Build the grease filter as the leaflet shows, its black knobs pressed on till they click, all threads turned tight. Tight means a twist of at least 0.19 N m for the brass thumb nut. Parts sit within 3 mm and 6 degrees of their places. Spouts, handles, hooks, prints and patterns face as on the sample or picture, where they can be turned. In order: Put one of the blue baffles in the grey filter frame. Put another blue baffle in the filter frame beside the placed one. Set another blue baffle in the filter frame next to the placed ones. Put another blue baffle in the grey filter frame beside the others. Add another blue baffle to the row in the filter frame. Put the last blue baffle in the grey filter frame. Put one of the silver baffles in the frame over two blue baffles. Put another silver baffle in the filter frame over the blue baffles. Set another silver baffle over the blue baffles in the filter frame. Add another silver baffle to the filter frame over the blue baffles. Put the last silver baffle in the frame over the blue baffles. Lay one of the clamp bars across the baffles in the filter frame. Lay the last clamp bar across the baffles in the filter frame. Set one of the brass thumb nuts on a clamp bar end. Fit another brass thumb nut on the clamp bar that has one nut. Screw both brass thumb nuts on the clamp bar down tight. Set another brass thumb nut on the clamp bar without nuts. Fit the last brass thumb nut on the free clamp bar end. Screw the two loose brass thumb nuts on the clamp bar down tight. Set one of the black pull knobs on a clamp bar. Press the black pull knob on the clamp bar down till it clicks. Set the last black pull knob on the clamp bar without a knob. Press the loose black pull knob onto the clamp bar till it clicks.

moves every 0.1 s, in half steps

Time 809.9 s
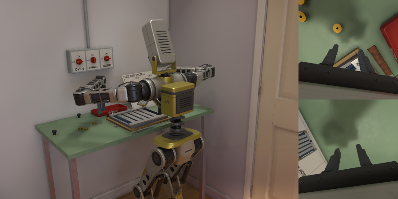C516 R535643770500600500561500421041e602587743 L410644694496600501521500598051e400597623

L438534456497484492500
L458530473497490496500
L482516488
hold
hold
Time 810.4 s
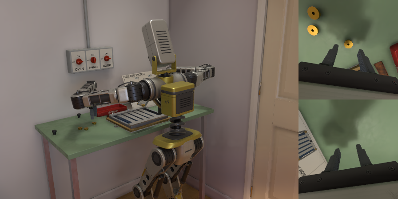C516 R535643770500600500561500421041e602587743 L401649688500600500513500599051e399599616

hold
R500500500500500500503 L498520502
R500500500500494500500 L498540502
R500500500500460500500 L498548500
R500500500500422500500 L500540500
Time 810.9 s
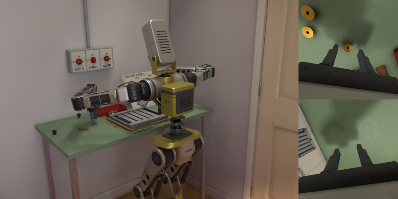C516 R535643770500600500565500424044e602587743 L401655688500600500513500599051e399602616

R500500500500398500500 L500528500
R500500500500390500500e500494498 L500520500500500500460
R500500500500386500500 L500510500502500500460
R500500500500386500500 L500504500502500500460
R500502500500392500500 L500500500500500500490
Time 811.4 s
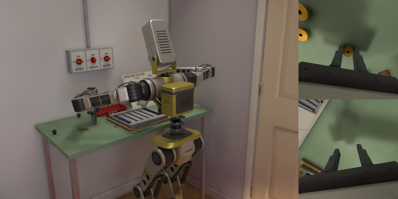C516 R535643770500600500598500519044e602587743 L401661688500600500513500599026e400604616

R496500499500402500500 L500500500498500500490
R476496489500430500500 L500500500500500500490
R453494478500456500500
R433494469500466500500
R425492466500466500500e442486532 L500496500
